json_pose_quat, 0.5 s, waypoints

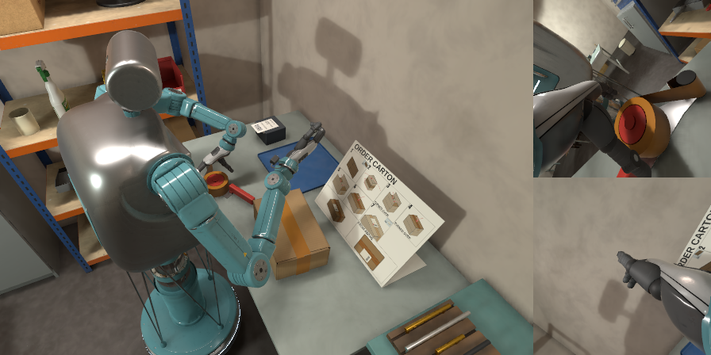R 527 -133 1163, 45 76 46, 83 -55 8, 0, tips 64 95 80, 23 80 104, 5 84 111. L 309 133 851, -12 -15 -98, 98 -19 -9, 96, tips 15 28 114, 21 -122 114, 4 -123 115. Base. Camera -110 -788 1795, 43 58 -70, 79 -61 -2
{"right": {"position": [0.527, -0.133, 1.163], "rotation": [0.387, -0.439, -0.278, -0.762], "gripper": 0.000, "thumb": [0.064, 0.095, 0.080], "index": [0.023, 0.080, 0.104], "middle": [0.005, 0.084, 0.111]}, "left": {"position": [0.309, 0.133, 0.851], "rotation": [0.020, 0.765, 0.637, -0.095], "gripper": 0.096, "thumb": [0.015, 0.028, 0.114], "index": [0.021, -0.122, 0.114], "middle": [0.004, -0.123, 0.115]}, "base": [0.000, 0.000, 0.000]}

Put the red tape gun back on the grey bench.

{"right": {"thumb": [0.064, 0.095, 0.079], "index": [0.023, 0.079, 0.104]}, "left": {"position": [0.310, 0.134, 0.819], "rotation": [0.021, 0.765, 0.637, -0.094], "thumb": [0.015, 0.029, 0.113], "middle": [0.004, -0.122, 0.116]}}
